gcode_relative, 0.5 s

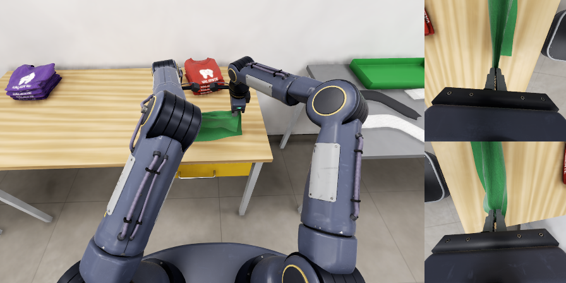R 652 -116 968, 18 0 -98, 98 0 18, 4. L 652 119 969, 19 0 -98, -98 -1 -19, 2. Base. Head -2 52. Camera 49 -4 1556, 61 -2 -79, -4 -100 0

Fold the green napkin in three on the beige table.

T1 G91 G1 X25.1 Y-0.2 Z-22.7 A0.1 B-2.4 C0.1 S6.3
T2 G91 G1 X25.9 Y0.0 Z-23.1 A0.2 B-2.3 C-0.1 S2.1
